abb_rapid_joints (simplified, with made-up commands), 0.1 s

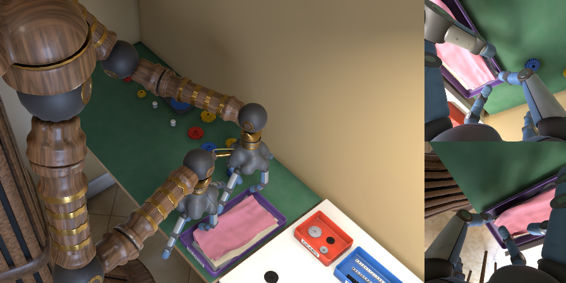R joints -58 -22 31 112 14 -92 87, 391 -158 870, -1 5 -100, 54 -84 -5, 28, tips 0 -24 179, 146 0 157, 0 24 179, -146 0 158. L joints 4 28 -57 70 26 -85 -12, 591 -93 870, -2 -5 -100, -49 87 -3, 28, tips 0 24 179, 146 0 158, 0 -24 179, -137 0 165. Torso joints 623. Base. Camera 21 -1018 2297, 29 59 -75, 91 -41 3
T_ROB_R: MoveAbsJ [-57.5,-22.1,30.7,112.2,13.7,-92.0,86.7], v10, fine, tool0;
T_ROB_R: g_MoveTo 28.0;
T_ROB_R: Set_thumb [0.0,-24.0,178.6];
T_ROB_R: Set_index [146.1,-0.1,157.4];
T_ROB_R: Set_middle [0.3,23.6,179.0];
T_ROB_R: Set_ring [-145.8,0.0,157.6];
T_ROB_L: MoveAbsJ [3.7,28.1,-57.5,70.4,26.1,-85.1,-11.7], v10, fine, tool0;
T_ROB_L: g_MoveTo 28.3;
T_ROB_L: Set_thumb [0.0,23.9,178.9];
T_ROB_L: Set_index [146.0,0.0,157.6];
T_ROB_L: Set_middle [-0.3,-24.1,179.0];
T_ROB_L: Set_ring [-137.3,0.1,165.0];
Set_torso [622.8];
Set_base [0.0,0.0,0.0];

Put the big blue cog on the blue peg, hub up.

T_ROB_R: MoveAbsJ [-57.3,-21.7,30.3,114.3,13.5,-94.4,87.4], v150, fine, tool0;
T_ROB_R: Set_thumb [0.0,-24.1,179.0];
T_ROB_R: Set_index [145.8,-0.1,157.6];
T_ROB_R: Set_middle [0.3,23.9,179.2];
T_ROB_R: Set_ring [-145.7,0.0,157.4];
T_ROB_L: MoveAbsJ [5.6,27.4,-57.6,73.7,25.4,-87.9,-12.0], v150, fine, tool0;
T_ROB_L: g_MoveTo 28.9;
T_ROB_L: Set_thumb [0.0,24.0,178.9];
T_ROB_L: Set_index [145.5,0.0,158.0];
T_ROB_L: Set_middle [-0.3,-23.8,179.4];
T_ROB_L: Set_ring [-142.4,0.1,160.3];
